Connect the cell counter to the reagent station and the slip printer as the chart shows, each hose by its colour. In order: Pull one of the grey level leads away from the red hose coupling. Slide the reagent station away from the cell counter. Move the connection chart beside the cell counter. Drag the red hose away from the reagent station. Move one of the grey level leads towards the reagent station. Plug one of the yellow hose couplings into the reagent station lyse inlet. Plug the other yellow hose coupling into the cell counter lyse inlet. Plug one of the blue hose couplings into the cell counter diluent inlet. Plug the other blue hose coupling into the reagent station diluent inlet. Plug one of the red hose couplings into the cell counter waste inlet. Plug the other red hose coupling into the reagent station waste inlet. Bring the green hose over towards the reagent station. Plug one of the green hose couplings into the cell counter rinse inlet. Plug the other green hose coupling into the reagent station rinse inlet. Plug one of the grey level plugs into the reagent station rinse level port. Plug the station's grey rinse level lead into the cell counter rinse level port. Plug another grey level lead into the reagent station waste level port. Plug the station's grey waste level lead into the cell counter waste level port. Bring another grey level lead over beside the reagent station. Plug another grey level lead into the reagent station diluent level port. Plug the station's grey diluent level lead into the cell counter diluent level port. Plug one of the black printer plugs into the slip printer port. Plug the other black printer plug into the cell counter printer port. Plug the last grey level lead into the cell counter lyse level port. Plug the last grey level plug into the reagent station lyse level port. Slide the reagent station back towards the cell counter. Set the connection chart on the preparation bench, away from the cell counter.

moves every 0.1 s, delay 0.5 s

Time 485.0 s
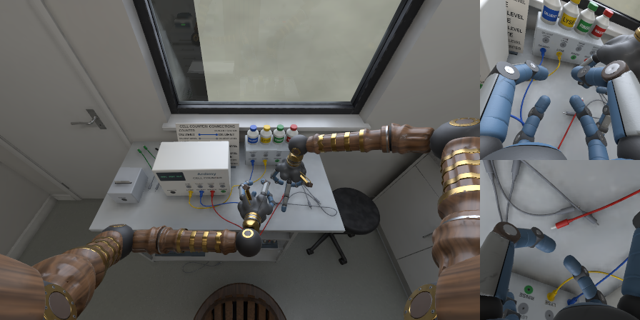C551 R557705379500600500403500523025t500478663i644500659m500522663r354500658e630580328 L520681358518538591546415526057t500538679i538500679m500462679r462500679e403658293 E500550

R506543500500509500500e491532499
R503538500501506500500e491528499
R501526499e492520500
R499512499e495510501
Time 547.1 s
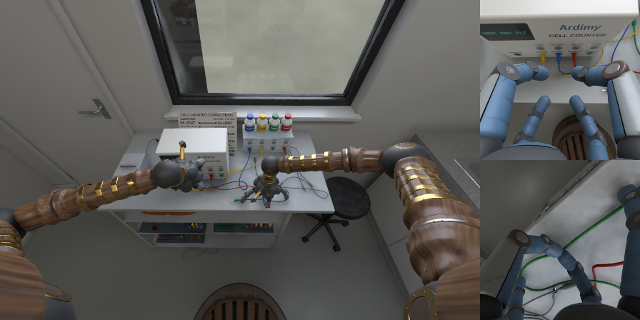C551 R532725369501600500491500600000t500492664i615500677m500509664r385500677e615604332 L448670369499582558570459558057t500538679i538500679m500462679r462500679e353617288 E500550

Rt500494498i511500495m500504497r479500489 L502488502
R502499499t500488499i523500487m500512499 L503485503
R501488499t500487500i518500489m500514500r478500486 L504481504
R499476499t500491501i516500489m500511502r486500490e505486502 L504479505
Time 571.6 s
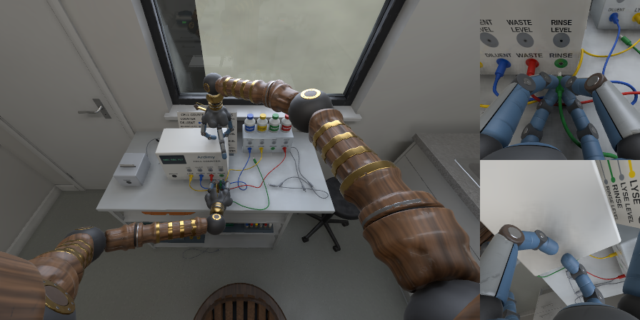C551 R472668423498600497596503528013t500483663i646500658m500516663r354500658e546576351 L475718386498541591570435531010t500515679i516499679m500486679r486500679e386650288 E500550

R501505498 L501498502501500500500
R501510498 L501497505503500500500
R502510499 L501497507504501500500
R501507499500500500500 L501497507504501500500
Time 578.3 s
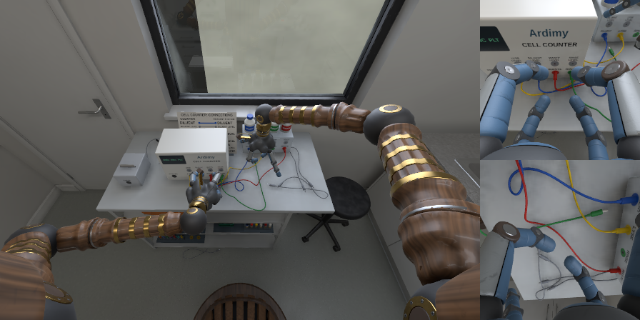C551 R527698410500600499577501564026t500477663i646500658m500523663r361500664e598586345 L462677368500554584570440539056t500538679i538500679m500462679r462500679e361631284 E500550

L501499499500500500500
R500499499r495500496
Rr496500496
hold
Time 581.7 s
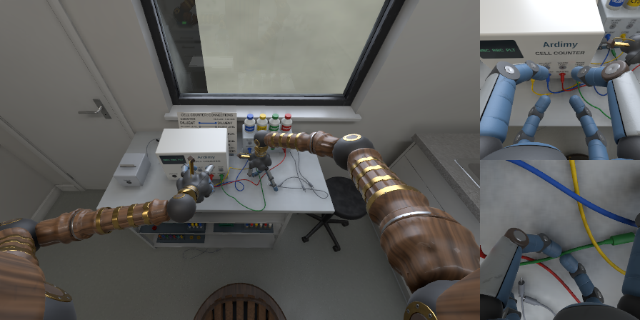C551 R526729413500600500578500562002t500491663i646500658m500512663r354500658e584606343 L458671368500557582570442541056t500538679i538500679m500462679r462500679e358627285 E500550

R500501498
R500498498i492500506r508500506
R501495498i492500506r508500506
R501493498i492500506r508500506
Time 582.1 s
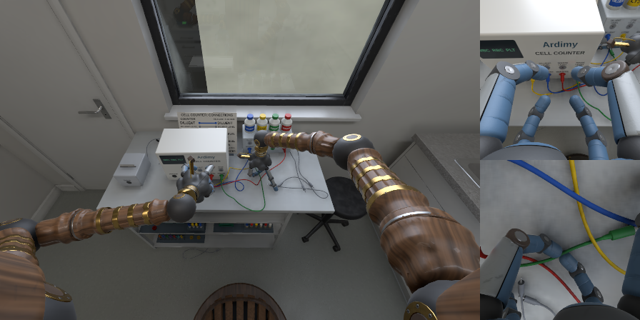C551 R526729413500600500578500562000t500491662i644500659m501511662r356500659e584607343 L458671368500558582570442541056t500538679i538500679m500462679r462500679e358627285 E500550

R501489495i492500506r508500506
R502483491i492500505r508500505
R504483483i495500503e516487501
R504487474500499500500i498500501r503500502
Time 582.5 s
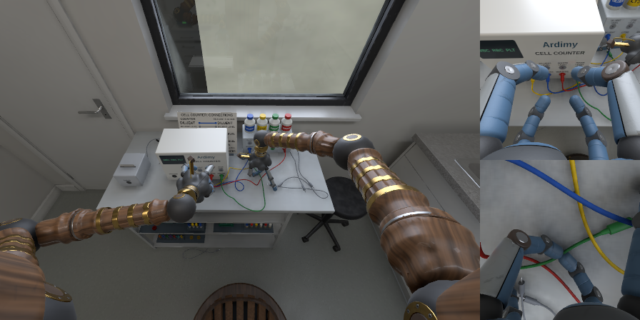C551 R526729413500600500578500562000t500493662i637500665m501510662r363500665e585606343 L458671368500558582570442541056t500538679i538500679m500462679r462500679e358627284 E500550

R505492468500497500500i496500502r504500502
R505496466499497500500r505500503
R503501466499497500500i495500502r503500501e515497495
R502506467499497500500i495500502r503500501e510499496
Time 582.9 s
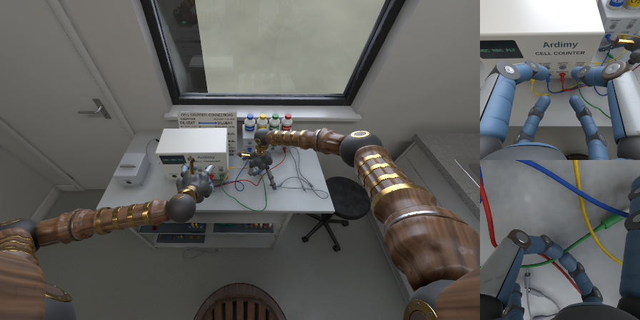C551 R526723409500600500578500562000t500493662i627500672m501510662r373500672e591601343 L458671368500558582570442541056t500538679i538500679m500462679r462500679e358627284 E500550

R501510471499497500500i495500502
R500512476i494500503r504500502
R499509484499498500500i495500502r505500502
R500504492i496500502
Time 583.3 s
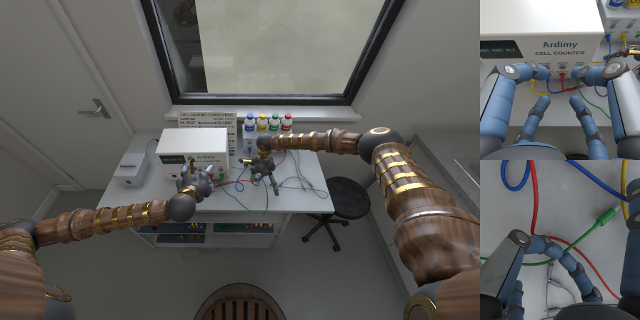C551 R528721397500600501576500565000t500493662i625500673m501510662r376500674e599599341 L458670368500557582570442541056t500538679i538500679m500462679r462500679e358627284 E500550

Rr504500501
Rr503500501
hold
hold
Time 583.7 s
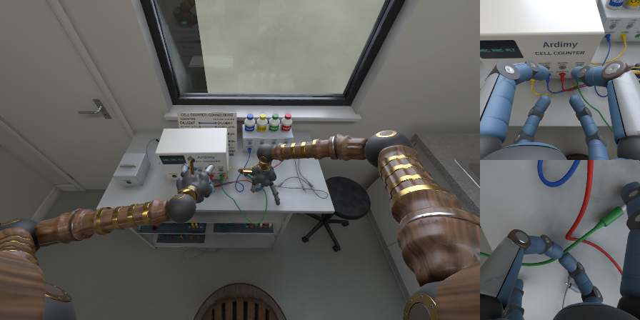C551 R528726385500600500573500568000t500493662i618500676m501510662r381500676e604600339 L458671368500558582570442541056t500538679i538500679m500462679r462500679e358627284 E500550

R502500504500505500500
R504499509500511500500
R505499512500513499500e494502502
R504499511500512499500e494501502
R503499507500507500500e496502501
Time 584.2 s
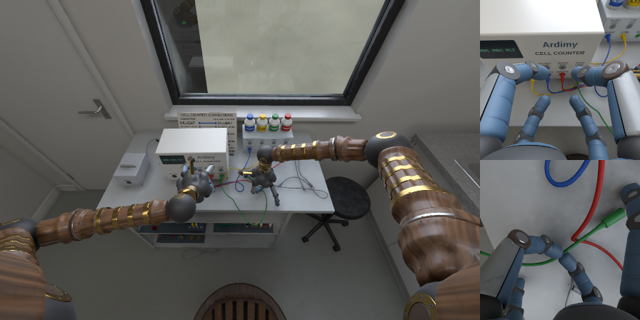C551 R528726385500600500573500568000t500493662i618500676m501510662r383500676e604600339 L458671368500557582570442541056t500538679i538500679m500462679r462500679e358627285 E500550

R502499502500503500500
hold
hold
hold
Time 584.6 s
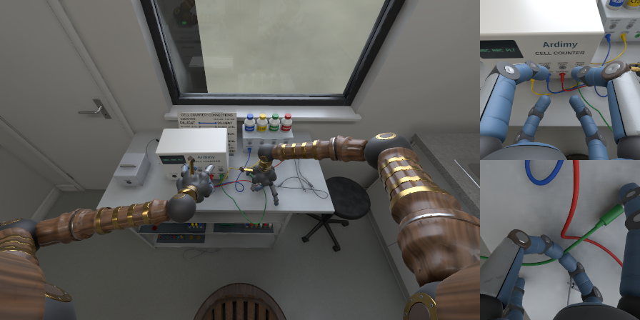C551 R529726389500600500582500557000t500493662i617499677m501510662r384500676e603601339 L458671368500557582570442541056t500538679i538500679m500462679r462500679e358627285 E500550

L504499498
Rt500501497i506501497m499495495r492500497 L509499496
Rt500493500i512501494m499504499r479500489 L513498494
R501498499t500487501i524500485m499511501r477500486 L517498492
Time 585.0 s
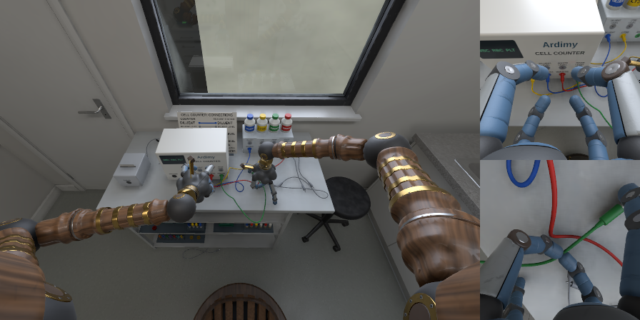C551 R530726390500600500585500553000t500493662i617499677m501510662r384500677e603601339 L458671368500557582570442541056t500538679i538500679m500462679r462500679e358627285 E500550

R500490499t500487502i521500486m499512502r483500489 L520497491
R500480499i516500489 L522497491e519516509
R499468497500501500500t500497500i510500492m500504501r493500494 L520497491500500499500
R496460496500502500500r495500496e506478504 L516498492
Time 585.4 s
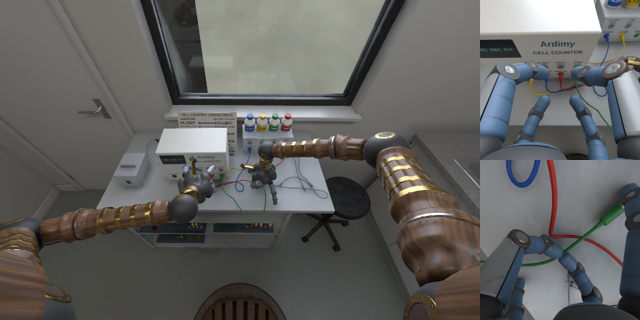C551 R530726390500600500585500553000t500490661i621500675m500510661r376500673e603601339 L461670367500558582570442541056t500538679i538500679m500462679r462500679e360628286 E500550

R491456494500504500500r495500496e504474505 L512498494
R486458490500505500500r495500496e501477505 L509499496
R482461488500505500500r495500496e498481505 L505499497
R481468487499505500500r496500496e495485505
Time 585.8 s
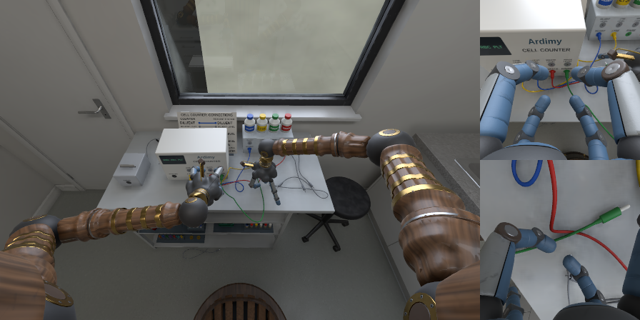C551 R529718389500600500585500553024t500478663i643500660m500522663r362500664e606596339 L470669364500558582570442541056t500538679i538500679m500462679r462500679e367634290 E500550

R487488491
R494507495500501500500
R500510498
hold
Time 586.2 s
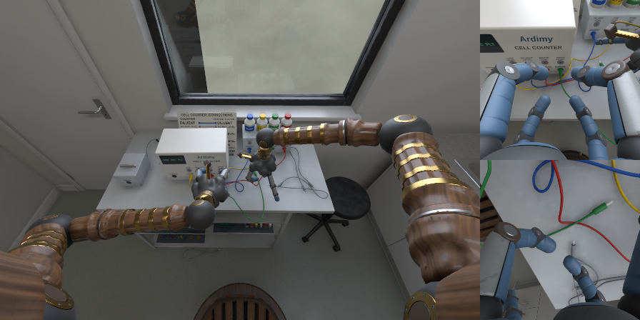C551 R524700386500600501588499547024t500478662i646500658m500522663r357500660e608585341 L474669362500558582570441541056t500538679i538500679m500462679r462500679e371637292 E500550

hold
hold
hold
hold
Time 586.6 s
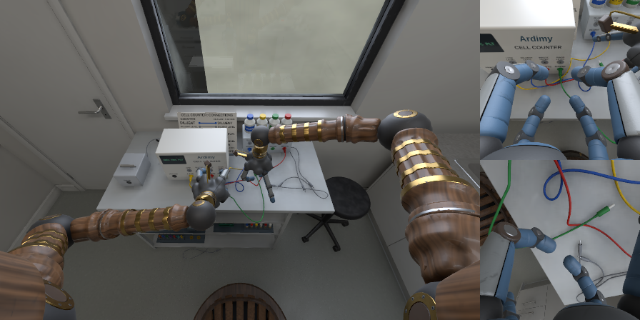C551 R520699384500600501590499544024t500478662i646500658m500522663r354500657e606585342 L474669362500558582570441541056t500538679i538500679m500462679r462500679e371637292 E500550

hold
R499499500
hold
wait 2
B503500500
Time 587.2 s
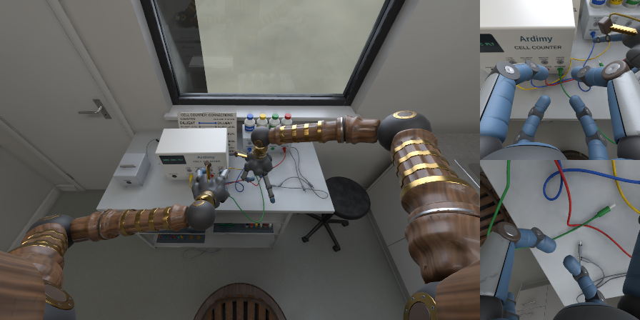C551 R520699384500600501590500544024t500478662i646500658m500522663r354500657e606585342 L474669362500558582570441541056t500538679i538500679m500462679r462500679e371637292 E500550

B510500500
B520500500
L500501502 B529500500
R500502502 B535500500
B538500500
